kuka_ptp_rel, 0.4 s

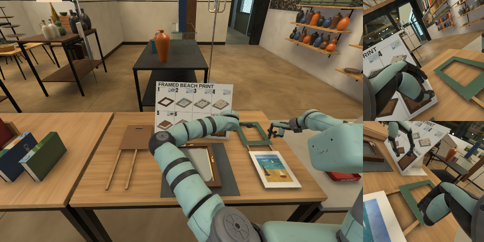R joints 95 62 -68 93 107 -56 42, 627 -89 69, -10 29 -95, 86 51 7, 0, tips 18 37 68, 15 40 104, 5 37 62. L joints 101 64 -73 106 69 -63 100, 651 96 109, 24 -33 -91, -97 1 -26, 30, tips 13 -18 104, 18 -61 105, 4 -60 105. Torso joints 130. Base. Camera -30 328 632, 81 4 -59, 5 -100 1

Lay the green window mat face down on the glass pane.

R: PTP_REL {A1 -0.62, A2 -4.26, A3 0.65, A4 -10.15, A5 0.35, A6 0.69, A7 -6.32}
L: PTP_REL {A1 -5.41, A2 -0.92, A3 -1.20, A4 -4.00, A5 -15.59, A6 28.86, A7 -27.76}
L: GRIP(30.4)
